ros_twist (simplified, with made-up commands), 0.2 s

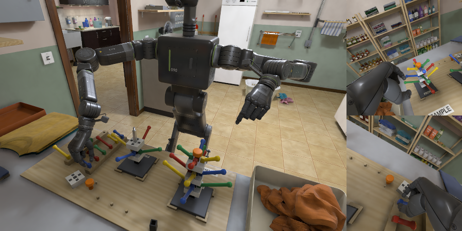R 562 -218 67, 1 18 -98, 100 -6 0, 9, tips 15 30 124, 16 64 126, 6 43 74, -10 40 66, -21 39 60. L 356 332 312, 24 -34 -91, -97 0 -26, 18, tips 15 -24 124, 16 -70 125, 6 -44 74, -10 -40 66, -22 -39 60. Base. Camera 957 341 644, -79 -34 -50, -41 91 2

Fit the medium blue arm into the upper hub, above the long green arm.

right_twist: {linear: {x: -0.007, y: -0.002, z: -0.036}, angular: {x: 0.02, y: 0.04, z: -0.04}}
right_gripper: {position: 0.003}
right_thumb: {thumb_x: 0.001, thumb_y: 0.018, thumb_z: 0.000}
right_index: {index_x: 0.001, index_y: -0.022, index_z: 0.001}
right_middle: {middle_x: 0.000, middle_y: 0.000, middle_z: 0.000}
right_ring: {ring_x: 0.000, ring_y: 0.000, ring_z: 0.000}
right_little: {little_x: 0.000, little_y: 0.000, little_z: 0.000}
left_twist: {linear: {x: 0.000, y: 0.000, z: 0.000}, angular: {x: 0.00, y: 0.00, z: 0.00}}
left_gripper: {position: 0.018}
left_thumb: {thumb_x: 0.000, thumb_y: 0.000, thumb_z: 0.000}
left_index: {index_x: 0.000, index_y: 0.000, index_z: 0.000}
left_middle: {middle_x: 0.000, middle_y: 0.000, middle_z: 0.000}
left_ring: {ring_x: 0.000, ring_y: 0.000, ring_z: 0.000}
left_little: {little_x: 0.000, little_y: 0.000, little_z: 0.000}
cmd_vel: {linear: {x: 0.000, y: 0.000}, angular: {z: 0.00}}
